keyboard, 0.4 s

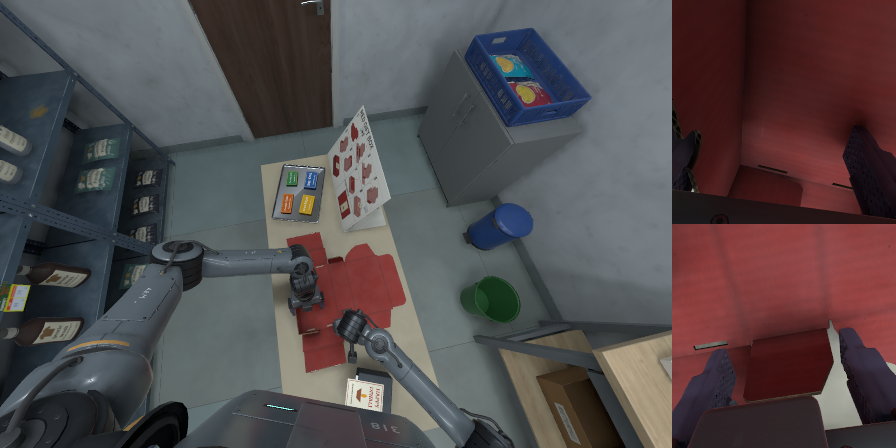R 44 877 -38, 0 100 0, 98 0 21, 79. L -107 895 12, -3 93 -36, 97 11 20, 93. Base. Head 9 69. Camera 919, 0 93 36, 100 0 0

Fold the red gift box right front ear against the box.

R> a13 r3 s3
